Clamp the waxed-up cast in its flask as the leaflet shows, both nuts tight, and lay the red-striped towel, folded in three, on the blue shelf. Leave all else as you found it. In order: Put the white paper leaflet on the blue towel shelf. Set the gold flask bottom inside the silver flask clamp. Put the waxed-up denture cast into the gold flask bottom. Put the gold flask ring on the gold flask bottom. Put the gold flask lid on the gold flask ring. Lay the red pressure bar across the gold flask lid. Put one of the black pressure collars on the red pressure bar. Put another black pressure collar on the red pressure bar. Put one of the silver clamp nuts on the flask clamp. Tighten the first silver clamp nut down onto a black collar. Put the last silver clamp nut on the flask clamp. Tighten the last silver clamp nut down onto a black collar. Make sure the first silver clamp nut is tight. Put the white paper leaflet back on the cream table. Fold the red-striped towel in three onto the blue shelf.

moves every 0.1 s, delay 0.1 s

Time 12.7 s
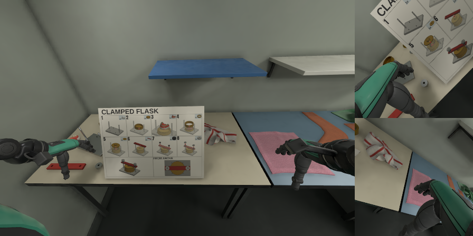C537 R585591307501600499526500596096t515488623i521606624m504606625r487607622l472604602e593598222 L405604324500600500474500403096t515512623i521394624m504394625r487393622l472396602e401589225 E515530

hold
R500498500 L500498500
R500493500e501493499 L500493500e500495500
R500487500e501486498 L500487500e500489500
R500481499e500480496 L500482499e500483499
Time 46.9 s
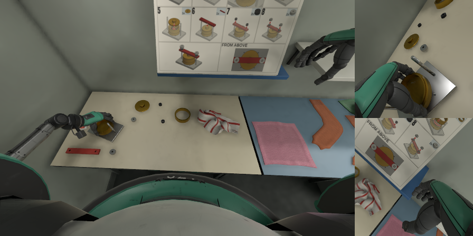C556 R601559333500600500486500599065t515507624i521586626m504586625r487587622l472589609e624561245 L402653338497600504444501417087t514502625i521402626m504399625r487402622l472403606e391576239 E502555

hold
hold
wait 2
L500502500t500479502i499511502m500507501r501504500
Lt500501500i499500500m500501500r500501500
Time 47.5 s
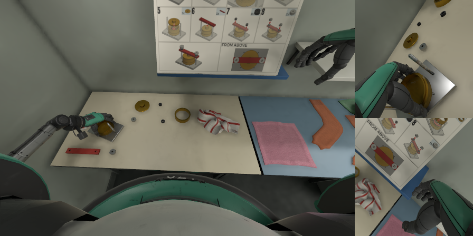C556 R601559333500600500486500599065t515507624i521586626m504586625r487587622l472589609e624561245 L402654338497600504444502417087t514503625i522403626m504399625r488402622l472403606e391576239 E502555

Li500499500m500499500r500499500l500499500
Lt500501500i500498500m500498500r500498500l500498499
Li500498500m500497500r500497500l500498499
Lt500501500i500498500m500497500r500497500l500498499
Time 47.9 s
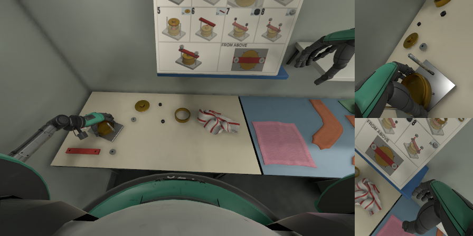C556 R601559333500600500486500599065t515507624i521586626m504586625r487587622l472589609e623561245 L402655338497600504444502417093t514506625i523400626m504398625r487401622l472403606e391577240 E502555

Lt501507497i499493497m500494498r500491498l499489494
Lt501510496i499491496l500491495
Lt501507497i498491495l500492495
Li499493497r500497499
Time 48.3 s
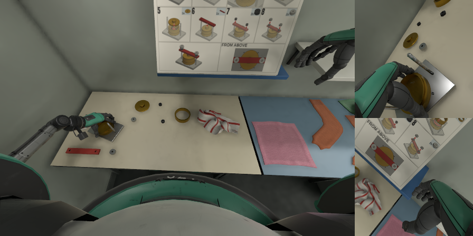C556 R601559333500600500486500599065t515507624i521586626m504586625r487587622l472589609e624561245 L402655338497600504444502417096t514513622i522396625m504392624r487393621l472395602e391577240 E502555

Li500497498
Lr500499500
hold
hold
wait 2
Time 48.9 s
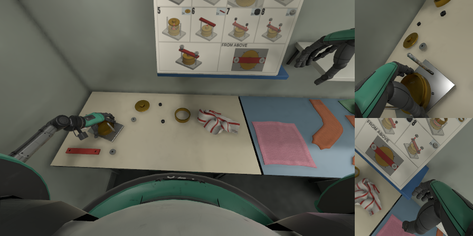C556 R601559333500600500486500599065t515507624i521586626m504586625r487587622l472589609e624561245 L402655338497600504444502417096t515516621i521395624m504391624r487390620l472393600e391577240 E502555

hold
Lt501500500
hold
Lt500501500
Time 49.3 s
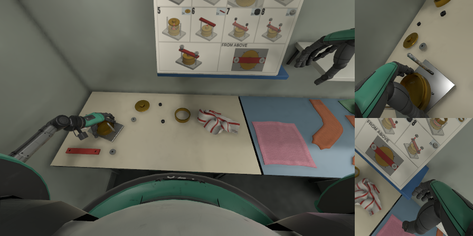C556 R601559333500600500486500599065t515507624i521586626m504586625r487587622l472589609e624561245 L402655338497600504444502417096t515515621i521395624m504391624r487390620l472393600e391577240 E502555

hold
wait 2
Lt500499500
L500494499
L501483499
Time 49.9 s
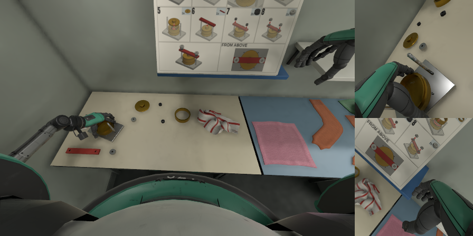C556 R601559333500600500486500599065t515507624i521586626m504586625r487587622l472589609e624561245 L402655338497600504444502417096t515516621i521395624m504391624r487390620l472393600e391577240 E502555

L491472503499493499500
L474466507498481498500
L457469511497469497500
L446479514497462498500
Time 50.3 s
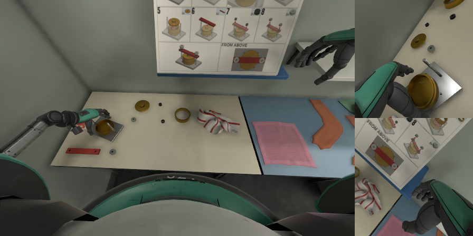C556 R601559333500600500486500599065t515507624i521586626m504586625r487587622l472589609e623561245 L397645339498600503455502411096t515515621i521395624m504391624r487390620l472393600e387571238 E502555

L440495516498458499500
L441512516500458499500
L452522512501463500500
L467521509500473501500
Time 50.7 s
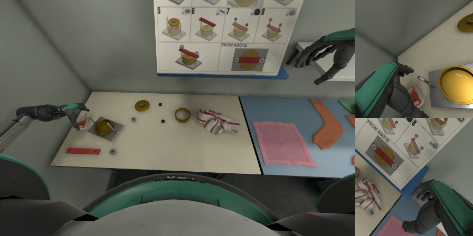C556 R601559333500600500486500599065t515507624i521586626m504586625r487587622l472589609e624561245 L374642345501600500512500401096t515515621i521395624m504391624r487390620l472393600e388572241 E502555

L481514505500484501500
L492507502
hold
L500500500500500501500
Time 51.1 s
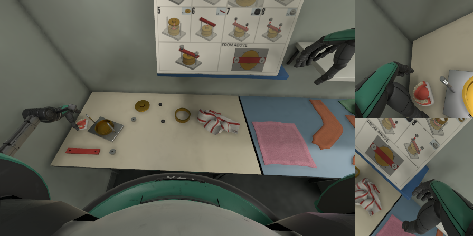C556 R601559333500600500486500599065t515507624i521586626m504586625r487587622l472589609e624561245 L364648347501600500538500407096t515515621i521395624m504391624r487390620l472393600e392577245 E502555

L501500500
hold
hold
hold
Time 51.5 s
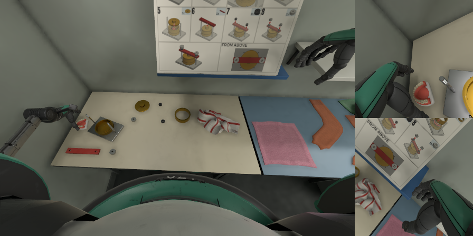C556 R601559333500600500486500599065t515507624i521586626m504586625r487587622l472589609e624561245 L364648347500600500538500407096t515515621i521395624m504391624r487390620l472393600e392577245 E502555

Li501497498r500508502l500502501
Lt500499501i502498499m501501501r500534498l501522508
Lt500498502i502499500m502502502r501562476l505554499
Li502498499m502503501r503559451l507564472
Lm501502501r506533451l506545456
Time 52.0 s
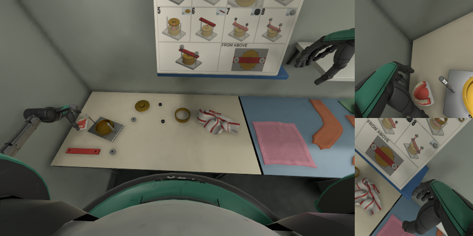C556 R601559333500600500486500599065t515507624i521586626m504586625r487587622l472589609e624561245 L364648347500600500538500407096t515515622i522397625m505392625r484427617l473417608e392577246 E502555

Lt500498501r502508470l505515462
Ll501500484
Lr500500496l501500495
L499504499t500490502i500503500m500506500r500500498l501500497
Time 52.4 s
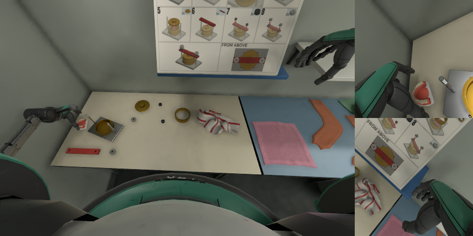C556 R601559333500600500486500599065t515507624i521586626m504586625r487587622l472589609e624561245 L364648347500600500538500407096t515512623i523398626m506393625r490460568l478461563e392577245 E502555

L499511499t500489501i500509500m500511500
L499516499t500493501m500511500
L499517499t500496500m500505500
L499513499t500498500i501499499m500504500
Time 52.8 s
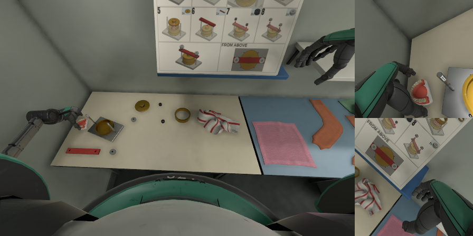C556 R601559333500600500486500599065t515507624i521586626m504586625r487587622l472589609e624561245 L364652347500600500538500407082t515502625i523407627m506403625r490460566l479461560e393578247 E502555

Lt500495501m500502500
Lt500487501i500504501m500507500r500500498l500500498
Lt500498500i500501500m500501500r500500499l500500499
Lt500493500i500504500m500504500r500500498l500499498
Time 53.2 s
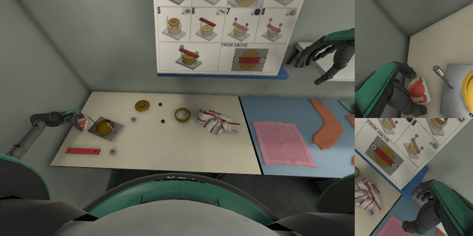C556 R601559333500600500486500599065t515507624i521586626m504586625r487587622l472589609e624561245 L363655347500600500537500407075t515497625i524407626m506407625r490460566l479461560e394579247 E502555

Lt500503499m500504500r500500501l500500501
Lt500496499i500507500m500510500
Lt500493499i500510500m500512500
Lt500490500i500510500m500512500
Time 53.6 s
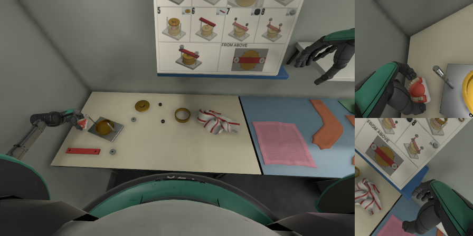C556 R601559333500600500486500599065t515507624i521586626m504586625r487587622l472589609e624561245 L363655347500600500538500407066t515494625i524412626m506414626r490460565l479461559e394579247 E502555

Lt500489500i500510500m500512500
Lt500499500i500500499m500501500
Lt500492499i499502499m500503498r500500499l500499499
Lt501484498i499505499m500505497r500500497l501500497
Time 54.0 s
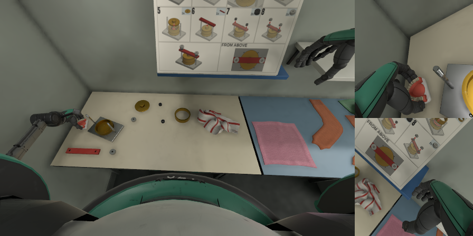C556 R601559333500600500486500599065t515507624i521586626m504586625r487587622l472589609e624561245 L363655347500600500538500407053t515489625i524420625m506422626r490460566l479461560e394579247 E502555

Lt501482498i499507500m500508498
Lt501482497i500510499m500510498r500500497l501500497
Lr500500497l501500497
Lm500510498
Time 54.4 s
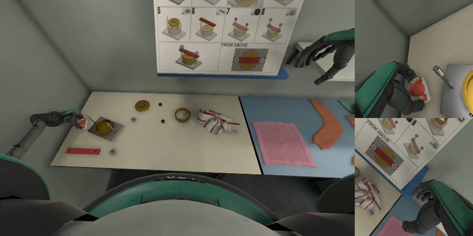C556 R601559333500600500486500599065t515507624i521586626m504586625r487587622l472589609e624561245 L363655347500600500538500407051t515487624i524420625m506422625r490460562l479461556e394579247 E502555

Lt501482498i499509499r500500497l500500498
L500500500r500500497l500500498
hold
L500494500r500499498l500499498
L500484499
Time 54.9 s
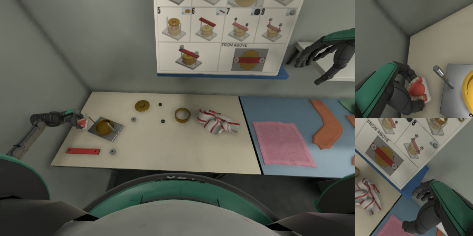C556 R601559333500600500486500599065t515507624i521586626m504586625r487587622l472589609e624561245 L363655347500600500538500407051t515487624i524420625m506423625r491460558l479461553e394579247 E502555

L502479487500497500500
L506482467500492500500r499499499l500499499
L515488454500488500500
L525492452500485500500
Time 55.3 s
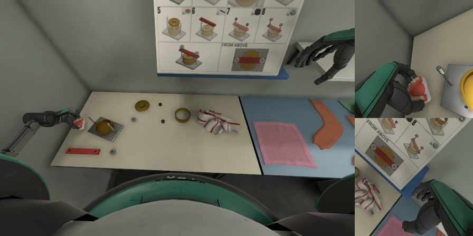C556 R601559333500600500486500599065t515507624i521586626m504586625r487587622l472589609e624561245 L365649340500600500542500409051t515487624i524420625m506423625r490459557l479460552e392577238 E502555

L537494460500483500500r500499499l500499499
L547493474499484500500
L554491490499484499500
L556492503499483499500
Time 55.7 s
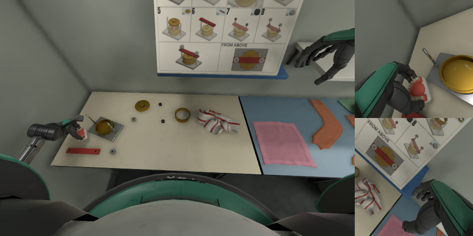C556 R601559333500600500486500599065t515507624i521586626m504586625r487587622l472589609e624561245 L379645325499600500562501421051t515487624i524420625m506423625r490458556l478458551e399582221 E502555

L548494519500483500500
L534496537500484500500
L520500542500487500500
L512503533499492500500
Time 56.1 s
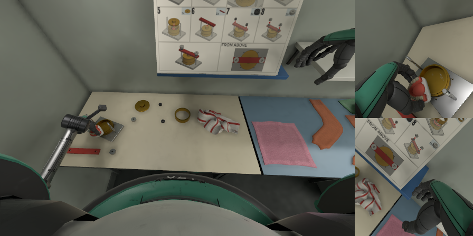C556 R601559333500600500486500599065t515507624i521586626m504586625r487587622l472589609e623561245 L398643331500600500579501438051t515487624i524420625m506423625r490458556l478458551e412593230 E502555

L506504518499496500500
hold
L501500500
L500499499501500500500
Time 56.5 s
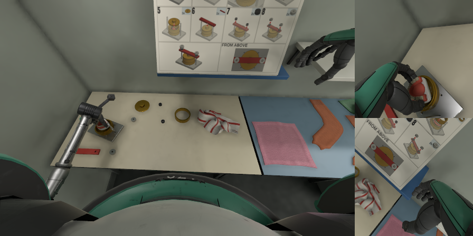C556 R601559333500600500486500599065t515507624i521586626m504586625r487587622l472589609e624561245 L401644340499600499583500445051t515487624i524420625m506423625r490458556l478458551e416596241 E502555

L500500500
hold
L500502501
L499504501
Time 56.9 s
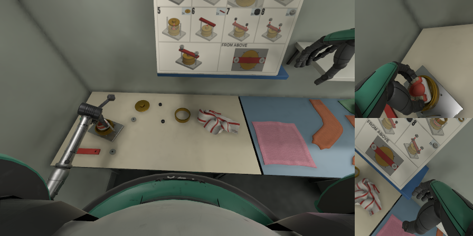C556 R601559333500600500486500599065t515507624i521586626m504586625r487587622l472589609e624561245 L401644340499600500584501445051t515487624i524420625m506423625r490458556l478458551e416596241 E502555

L498508501
L499512501
L500512500
L500509500
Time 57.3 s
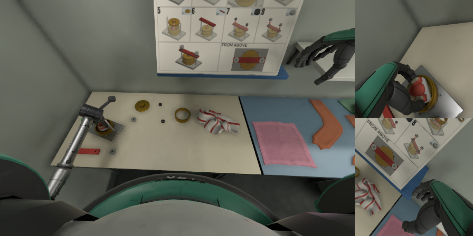C556 R601559333500600500486500599065t515507624i521586626m504586625r487587622l472589609e624561245 L401648341499600500583500445051t515487624i524420625m506423625r490458556l478458551e417596241 E502555

L500505500
hold
hold
L501501499
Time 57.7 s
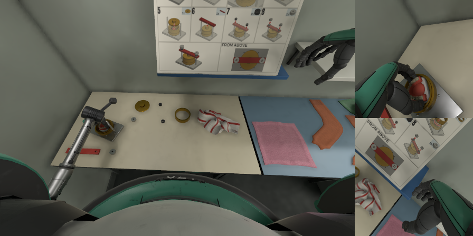C556 R601559333500600500486500599065t515507624i521586626m504586625r487587622l472589609e624561245 L401650341499600500584501445050t515487624i524420625m506423626r490458556l478458551e418597241 E502555

hold
Lt500491499i500505500m500505499
Lt500501500i500501500m500501500
Li500499500m500499500
Lt500502500i500498500m500499500
L500501500t500503500i500497500m500498500
